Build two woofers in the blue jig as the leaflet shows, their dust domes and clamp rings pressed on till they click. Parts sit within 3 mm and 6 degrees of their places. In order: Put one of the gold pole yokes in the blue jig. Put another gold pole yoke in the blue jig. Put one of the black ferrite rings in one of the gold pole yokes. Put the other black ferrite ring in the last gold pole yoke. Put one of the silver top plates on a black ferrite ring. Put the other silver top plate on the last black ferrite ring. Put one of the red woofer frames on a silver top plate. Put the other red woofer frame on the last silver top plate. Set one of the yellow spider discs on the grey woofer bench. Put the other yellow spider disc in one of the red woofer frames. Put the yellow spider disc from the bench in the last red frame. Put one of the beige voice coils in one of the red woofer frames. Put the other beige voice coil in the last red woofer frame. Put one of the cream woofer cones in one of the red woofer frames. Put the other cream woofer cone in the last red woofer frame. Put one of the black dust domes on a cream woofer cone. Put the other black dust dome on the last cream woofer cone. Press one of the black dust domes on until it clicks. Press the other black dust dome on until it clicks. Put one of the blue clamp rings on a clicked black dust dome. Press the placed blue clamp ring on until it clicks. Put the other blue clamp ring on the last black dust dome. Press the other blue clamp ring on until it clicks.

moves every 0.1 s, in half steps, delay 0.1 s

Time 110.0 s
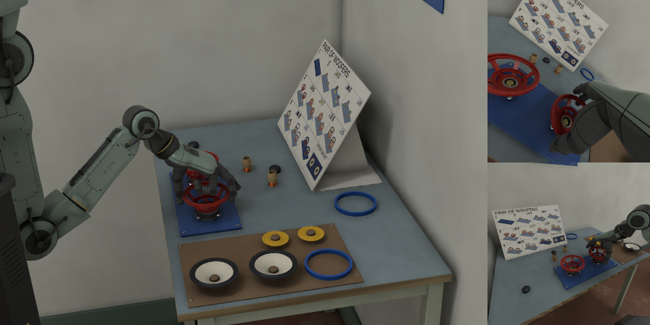C528 R463732649499600502598501519114t526510651i531653635m505633650r487549580e375718594

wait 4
Rt497486498m500509497
Rt496490499
Rt496491499m500509497
Rt498495500m500508497
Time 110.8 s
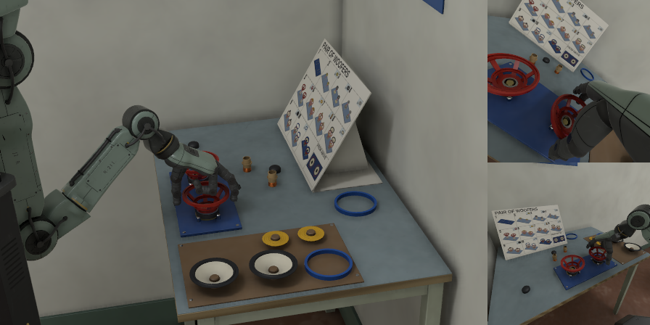C528 R463732649499600502598501519115t522499649i531653635m504642647r487549580e375718594

Rm501505499
Rt500497500m501504499
Rt500496499m500502500
Rt500496499m500502500
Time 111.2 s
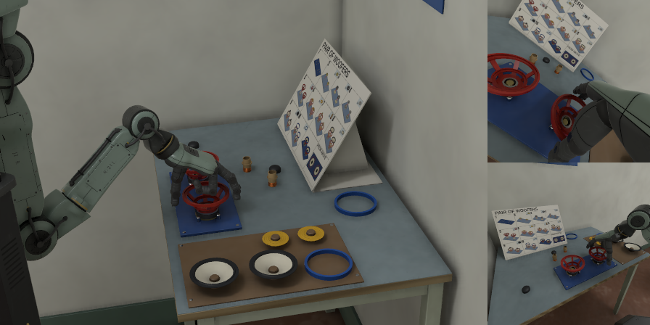C528 R463732649499600502598501519115t522494649i531653635m505648646r487549580e375718594

hold
hold
R500482500
R500462500
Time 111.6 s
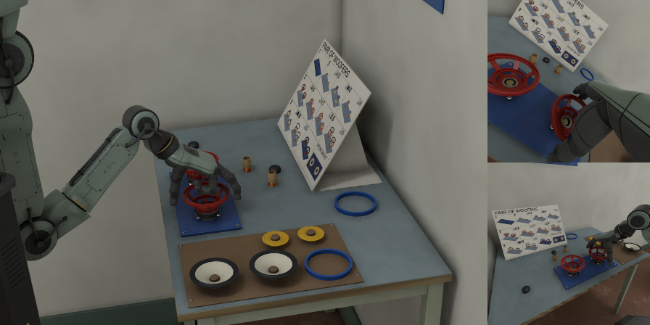C528 R463729649499600502598501519115t522492649i531653635m505649646r487549580e375718595

R500454500
R500458500
R500474500
hold
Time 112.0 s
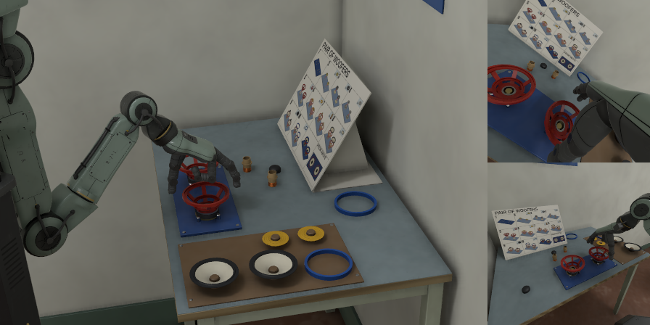C528 R463722649499600502598501519115t522492649i531653635m505649646r487549580e380718598

hold
hold
R515490495500496500500t497504500i500465515m503474504
R533482486500492500500t497508500i500461515m503470504
R561488473500484500500t498510500i500466510m502473502
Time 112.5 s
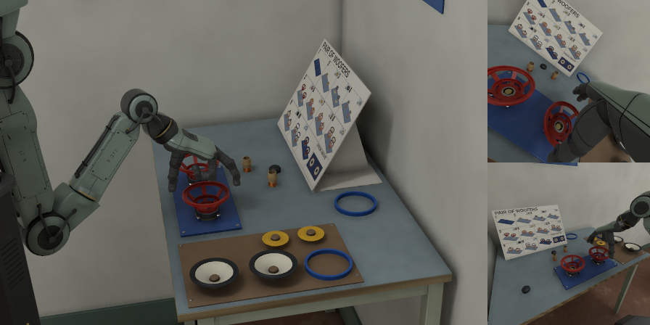C528 R467720647499600502598501522110t520496649i531624648m508627649r487549580e383717600

R584496464498478499500t499511500i500483502m501487500
R594498459499476497500t500505500m500491500
R592500458499476497500t500505500i500493501m500491501
R591500460499478497500t500504500i500495500m500490500
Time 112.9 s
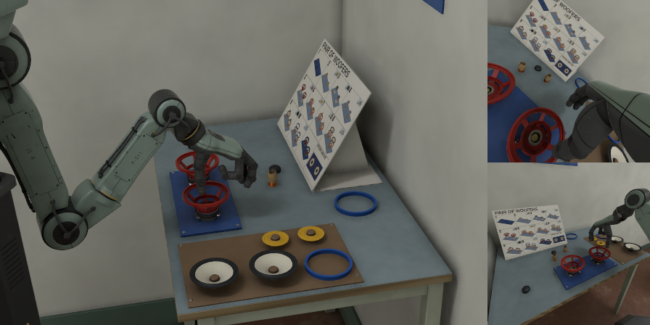C528 R486720639499600501592501539084t520506649i531607650m508611650r487549580e396715602

R591498460499478497500m500495500
R592498458499476497500t500499500i499500500m500500499
R592500458499476497500t500507500i499497500m500498500r500500499
R594500459499476497500t500501500i500499500m500498500r500499500
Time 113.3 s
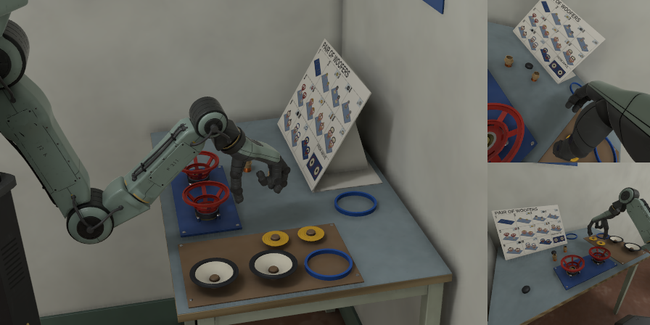C528 R504720631499600501585500553078t519508649i531604650m508606649r487549580e414710600

R591500460499476497500t500503500i500498500
R582502463501476496500t500497500i500501500m500499500
R571510468501478496500t500498500i500501500
R550530478501488498500r500501500
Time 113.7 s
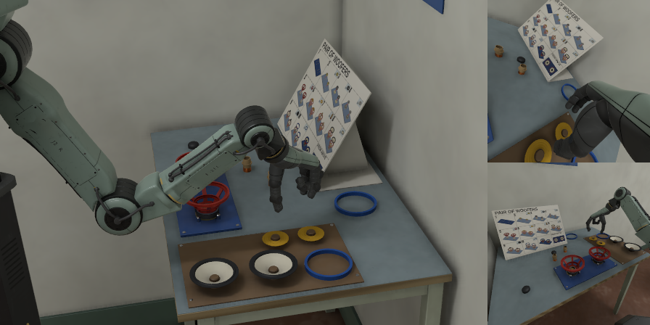C528 R524720622501600501573499568074t519511649i530602650m508604650r487548580e430702596

R529550488
R512558496
R502554501
R496538502498500499500
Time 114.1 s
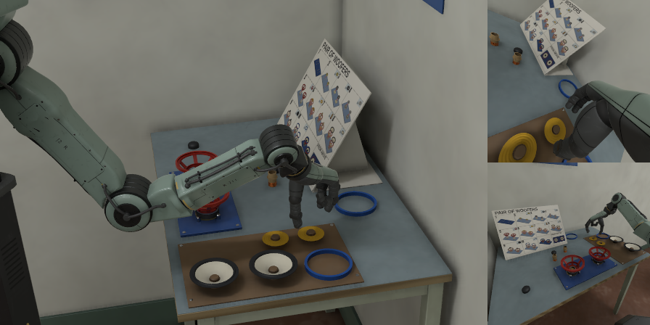C528 R530730619500600501571499571074t519510649i530603650m508604650r487549580e430702595

R497520501
R500508500
hold
hold
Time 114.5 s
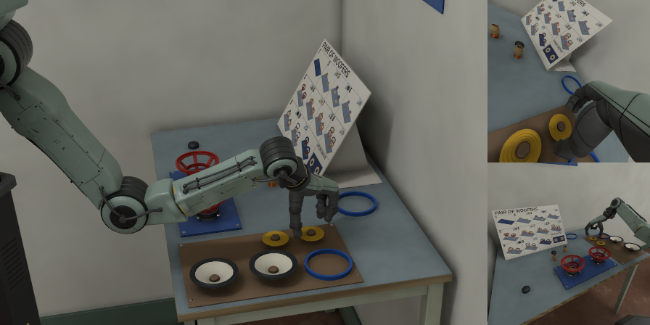C528 R530735619501600501571499571074t519510649i530603650m508604650r487549580e429703595

R499500502
hold
hold
hold
R500514500
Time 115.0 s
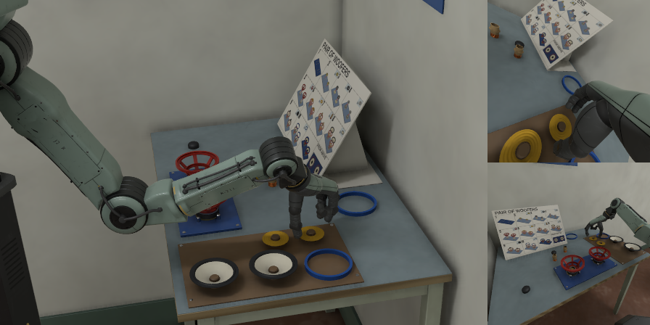C528 R530735620501600501571499571074t519510649i530603650m508604650r487549580e429703595

R500530500
R497530501
R499518502
R500508500
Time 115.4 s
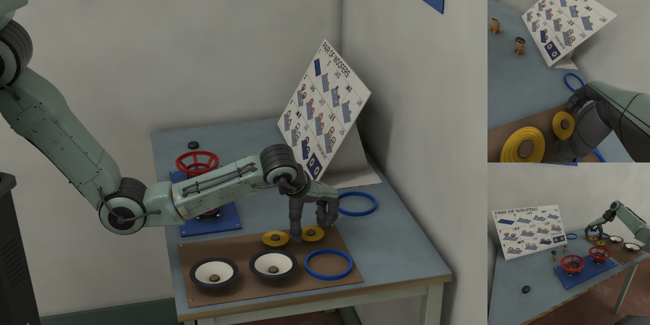C528 R529740620501600501571499571074t519510649i530603650m508604650r487549580e428704595

hold
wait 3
Rt500503500i500496500m500497500
Rt500506500i500493500m500493500
Rt500510500i500490500m500490500
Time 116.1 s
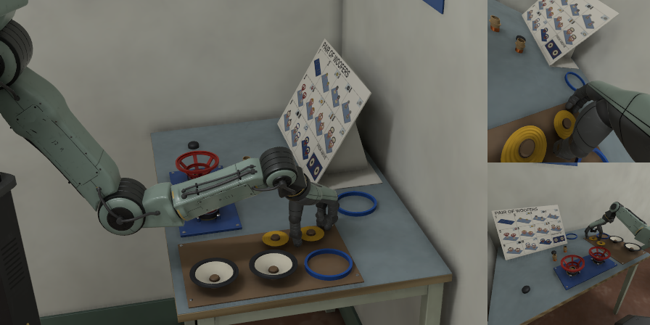C528 R529740620501600501571499571069t519512649i530599650m508600650r487549580e428704595

Rt500510500i500495500m500489500
Rt500503500i500495500m500495500
Rt500498500i500499500m500501500
Rt500502500i500498500m500500499r500500498
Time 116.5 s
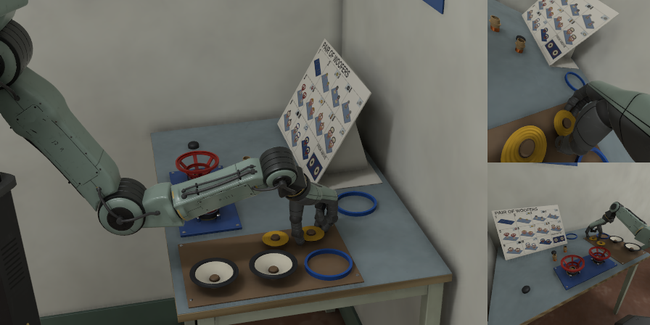C528 R529740620501600501571499571057t519517649i531593650m508593650r487549580e428704595

Rm500499500r500500496
Rt500505499m500498500
Ri500498500m500498500r500500497
Rm500497500r500501497
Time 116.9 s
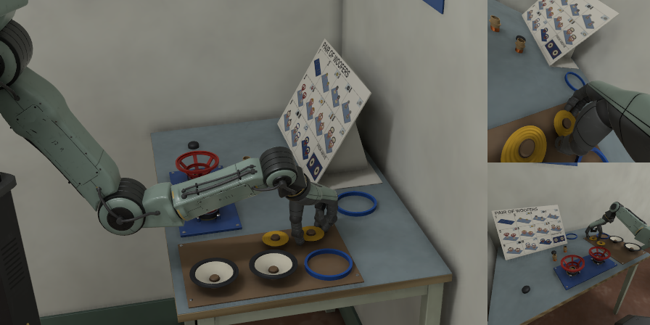C528 R529740620501600501571499571056t519518649i531593650m508593650r487549576e428704595

Ri500497500
hold
R500492500
R500476500
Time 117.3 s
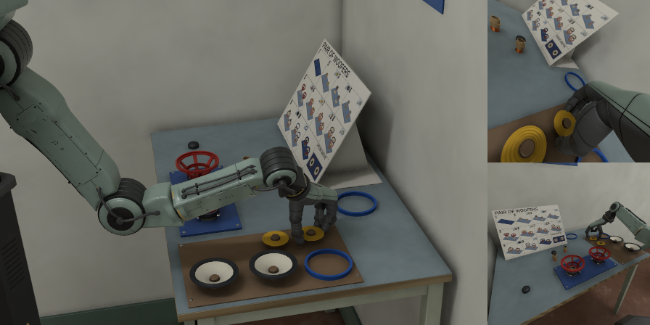C528 R529740620501600501571499571056t519518648i531593650m508592650r487550573e428704595

R494458508
R485444526500502500500
R473456552500504500500
R460486579500506500500
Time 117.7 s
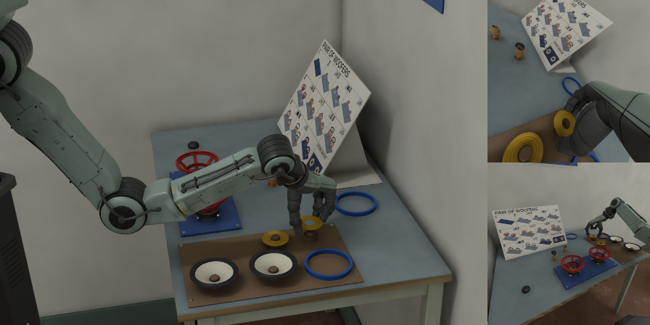C528 R528731624501600501572498570056t519518648i531593650m508592650r487550573e427704598

R451510592500506500500
R449518596500506500500
R450516594500508500500
R451516592502508501500
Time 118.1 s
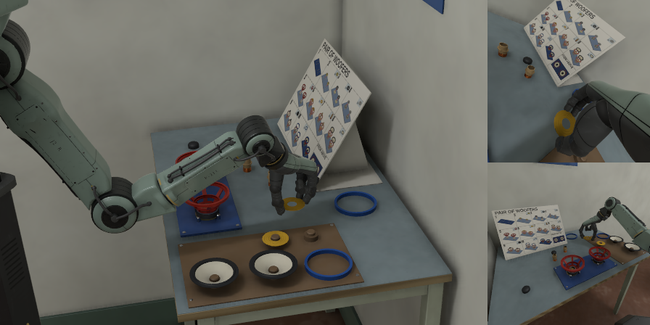C528 R517732644501600500575499566056t519518648i531593650m508592650r487550573e418709605

R460524575
R477540542500502500500
R492542516t501504500
R498530503
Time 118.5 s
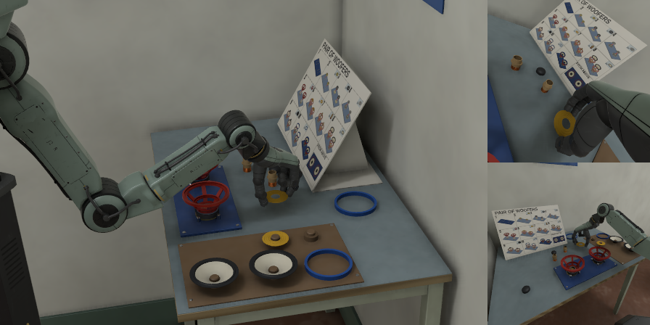C528 R510740657501600500577499563056t519518648i531593650m508592650r487550573e412711608

R500516500
hold
hold
hold
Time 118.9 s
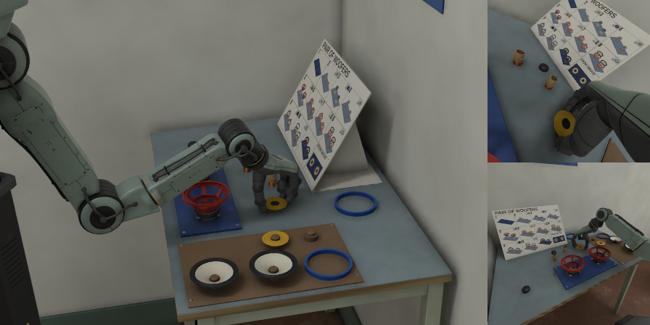C528 R510742657501600500577499564056t520517649i531593650m508592650r487550573e411711608

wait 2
Rt500502500i500499500m500499500
Rt499500500i500499500m500499500
Rt500499500i500501500m500501500
Rt500499500
Rt500499500i500502500m500502500
Rt500498500i500502500
Rt500494500i500505500m500505500
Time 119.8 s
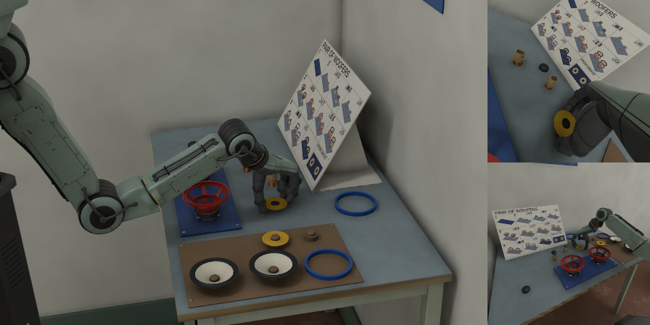C528 R510742657501600500577499564059t520516649i531595650m508594650r487550573e411711608

Rt500492500i500506500m500507500r500499503
Rt500493500r500499505
hold
Rt500501500r500500503
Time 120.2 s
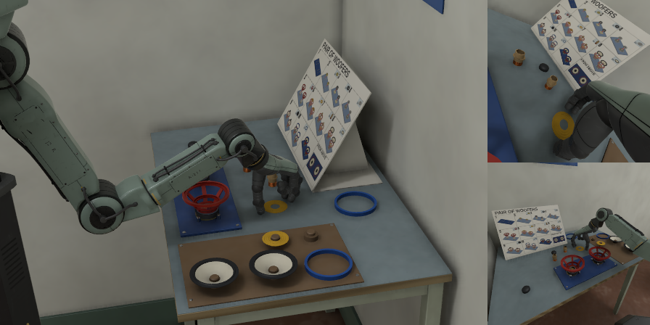C528 R510742657501600500577499564073t519509649i531600650m508601650r487549579e411711608

hold
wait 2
R500480500t500498500i500502500m500502500
R501460496
R499454468500498500500t500499500
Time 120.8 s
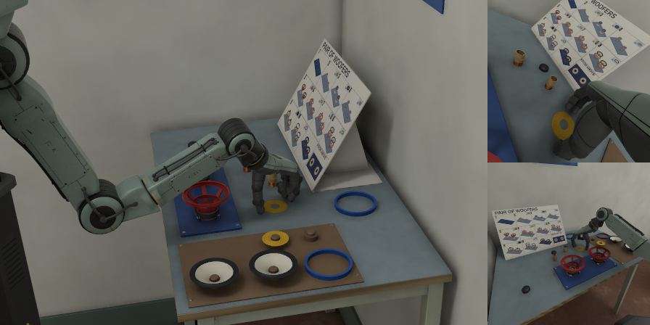C528 R510739657501600501577499564073t519509649i531601650m508602650r487549579e412710608

R498462438500496500500
R497474417500494500500t500501500
R497484407499494502500
R497488402501494503500
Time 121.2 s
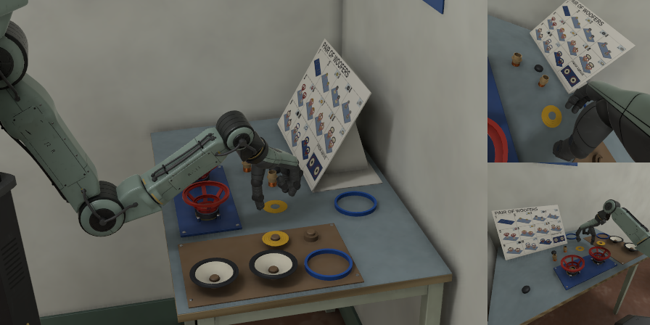C528 R509731640502600501575498566074t519509649i531602650m508603650r487549579e412711602

R496488404500492500500
R497490407500492500500
R498494412499494502500
R500510442
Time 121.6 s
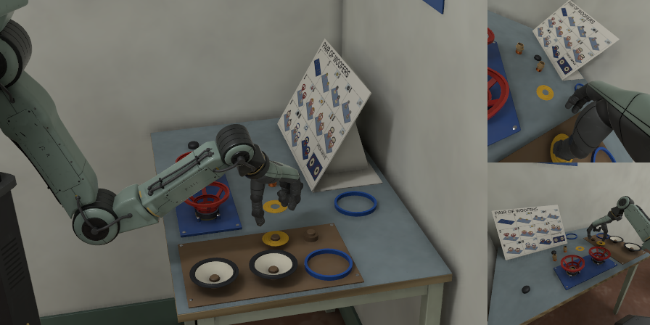C528 R509729622502600502571498570074t519509649i531602650m508603650r487549579e413711595

R500528474
R500528493
R498518499
hold
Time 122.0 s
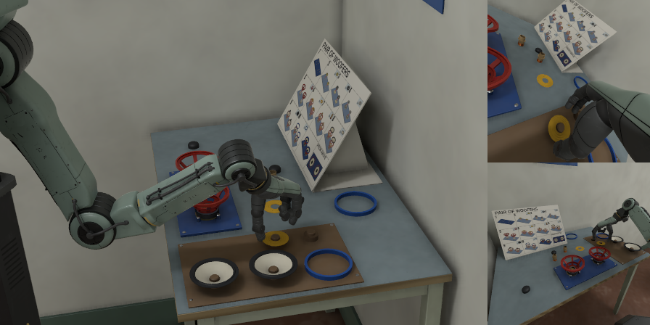C528 R509734616501600501571498571074t519509649i531602650m508603650r487549579e411712594

R500502500
hold
hold
hold
hold
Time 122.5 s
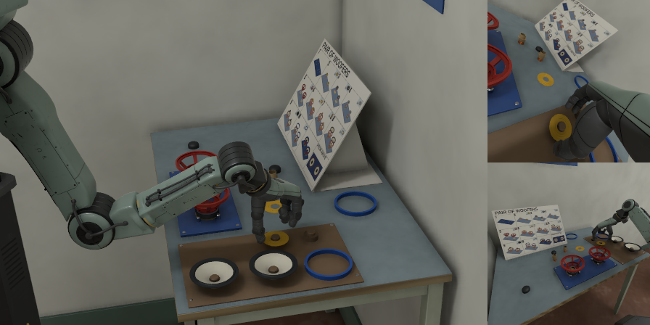C528 R509735616501600501571499571074t519509649i531602650m508603650r487549579e411712594

hold
R500514500500494500500
R500526500500490500500
R500526500500492500500
R500522500
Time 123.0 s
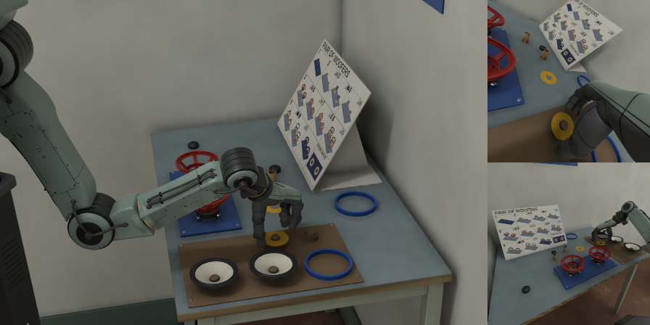C528 R509739616501600501567499574074t519509649i531602650m508603650r487549579e411712594

R500514500
hold
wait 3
Rt500504500i500497500m500496500
Rt500508500i500494500m500493500
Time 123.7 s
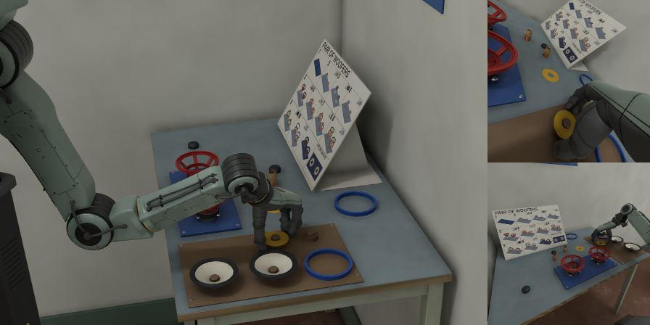C528 R509741616501600501567499574073t520510649i531602650m508602650r487549579e410712594

Rt500510500i500491500m500490500
Rt500510500i500490500m500495500
Rt500503500i500495500m500494500
Rt500499500i500499500m500499500
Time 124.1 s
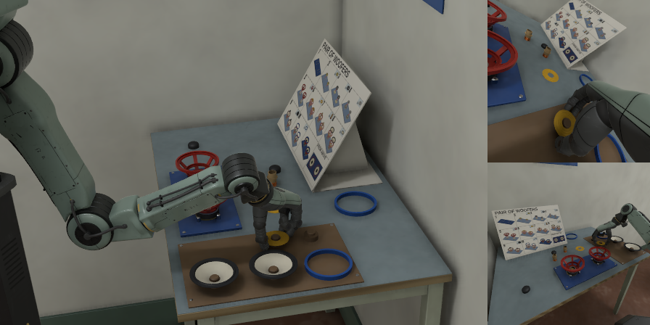C528 R509741616501600501567499574056t519518649i531593650m508594650r487549579e410712594

Rt500502499i499499499m500498499r500500498
Rm500500499r500500497
Rt501505500i500498500m500498500r500500496
Rm500498500r500500497
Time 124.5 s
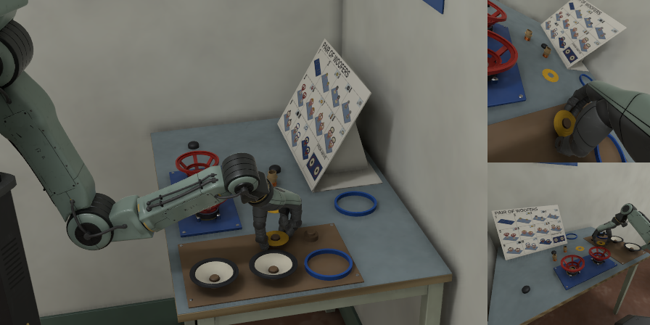C528 R509741616501600501567499574056t519518648i531593650m508593650r487549577e410712594

Rr500501497
hold
Rt500504500
R500492500
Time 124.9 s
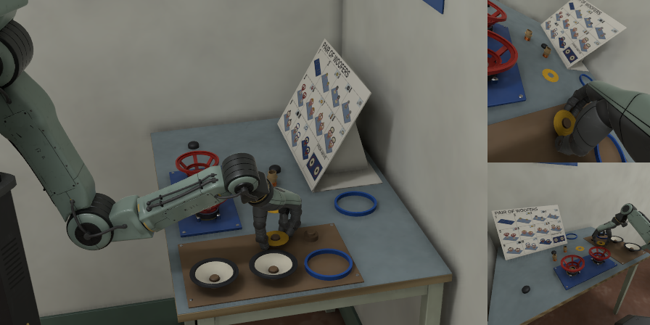C528 R509741616501600501567499574056t520518649i531593650m508592650r487550573e410712594

R500478500
R491460499500502500500
R474444495500504500500
R450456489500508500500
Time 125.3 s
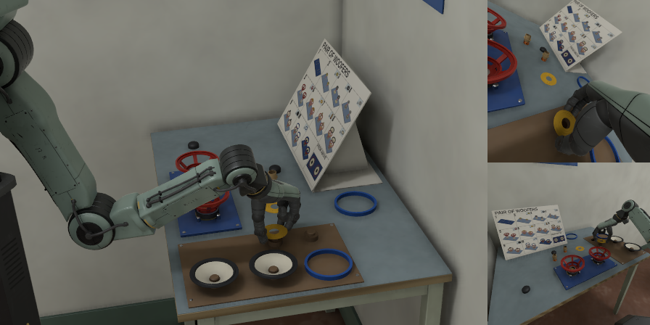C528 R506732615501600501568498573056t520518649i531593650m508592650r487550573e411712594

R422488484500512500500
R405512480499516502500
R402522481499516502500
R423530485502512501500
